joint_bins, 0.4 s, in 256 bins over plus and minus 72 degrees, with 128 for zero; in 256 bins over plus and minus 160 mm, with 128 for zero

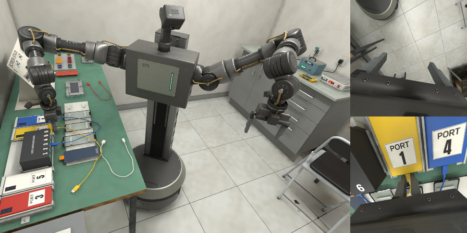R joints 116 62 -127 121 -72 3 17, 415 -423 30, 0 0 -100, -79 -61 0, 11. L joints -4 131 10 112 -76 39 122, 366 516 273, 0 0 -100, 0 100 0, 110. Torso joints 632. Base. Camera 1057 252 765, -79 -11 -60, -23 96 14

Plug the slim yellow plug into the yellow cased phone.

128 128 128 129 128 127 128 61 128 128 128 128 128 128 128 255 128 128 128 128
